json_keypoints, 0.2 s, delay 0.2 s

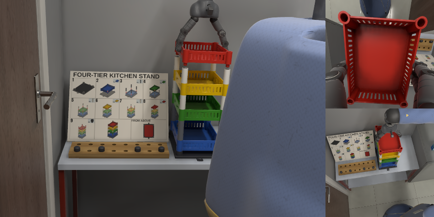R 717 -181 413, 0 0 -100, 40 92 0, 152, tips 0 -94 175, 15 90 177, -15 90 177. Camera -477 667 641, 82 -47 -31, -49 -87 5
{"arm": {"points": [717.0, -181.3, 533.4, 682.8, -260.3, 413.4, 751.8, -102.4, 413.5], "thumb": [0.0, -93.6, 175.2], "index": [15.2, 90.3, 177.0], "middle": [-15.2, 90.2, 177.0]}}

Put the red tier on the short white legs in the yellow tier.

{"arm": {"points": [717.6, -182.2, 530.9, 684.6, -258.4, 410.7, 751.4, -105.6, 411.1], "thumb": [0.0, -53.4, 183.9], "index": [15.2, 60.8, 184.9], "middle": [-15.2, 59.6, 184.9]}}
